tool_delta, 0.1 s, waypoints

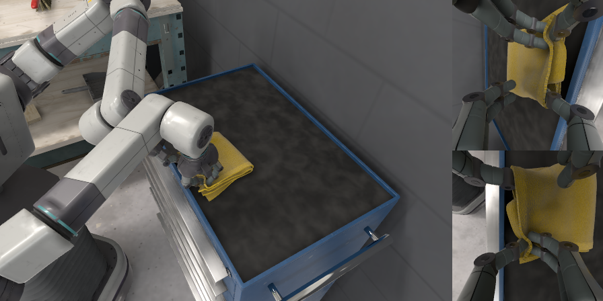R -39 615 464, 7 97 24, 81 -20 56, 0, tips 0 -7 142, 12 8 145, -12 9 145. L -81 591 544, 66 67 34, -55 74 -40, 37, tips 0 28 146, 12 -27 147, -12 -27 147. Camera 1605, 2 74 67, 100 -3 0

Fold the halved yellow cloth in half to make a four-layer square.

R499505501498500500500t500510495i500492497m500491497 L500500500500500500501t500500500i500499500m500500500
